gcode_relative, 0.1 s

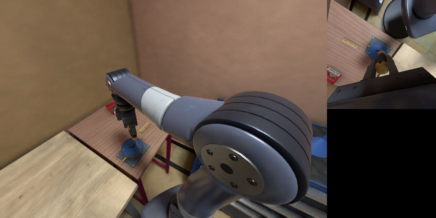R 373 114 229, 1 -1 -100, -100 9 -2, 31. Base. Camera 19 120 612, 71 -30 -64, -39 -92 0

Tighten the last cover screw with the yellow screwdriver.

G91 G1 X-0.1 Y0.0 Z0.0 A0.1 B-0.3 C-6.6 S21.1
